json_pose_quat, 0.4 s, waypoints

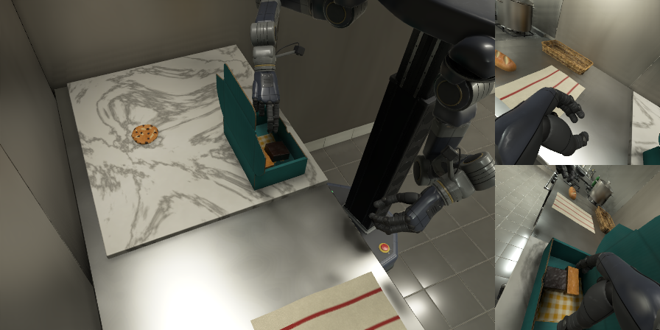R 387 -133 119, 4 9 -100, 48 87 10, 94, tips 15 -8 124, 24 102 125, 6 101 125, -10 40 66, -21 39 60. L 389 301 170, 45 -70 -56, -81 -59 9, 23, tips 15 -28 124, 24 -66 125, 6 -66 125, -10 -41 66, -22 -39 60. Base. Camera 952 569 986, -36 -52 -77, -84 55 2
{"right": {"position": [0.387, -0.133, 0.119], "rotation": [0.009, 0.249, 0.967, 0.047], "gripper": 0.094, "thumb": [0.015, -0.008, 0.124], "index": [0.024, 0.102, 0.125], "middle": [0.006, 0.101, 0.125], "ring": [-0.010, 0.040, 0.066], "little": [-0.021, 0.039, 0.060]}, "left": {"position": [0.389, 0.301, 0.170], "rotation": [0.247, 0.795, -0.383, 0.400], "gripper": 0.023, "thumb": [0.015, -0.028, 0.124], "index": [0.024, -0.066, 0.125], "middle": [0.006, -0.066, 0.125], "ring": [-0.010, -0.041, 0.066], "little": [-0.022, -0.039, 0.060]}, "base": [0.000, 0.000, 0.000]}

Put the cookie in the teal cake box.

{"right": {"position": [0.374, -0.279, 0.113], "rotation": [0.011, 0.338, 0.940, 0.039], "gripper": 0.095, "middle": [0.006, 0.102, 0.125], "ring": [-0.010, 0.041, 0.065]}, "left": {"index": [0.024, -0.066, 0.126], "little": [-0.021, -0.040, 0.059]}, "base": [0.000, 0.000, 0.001]}
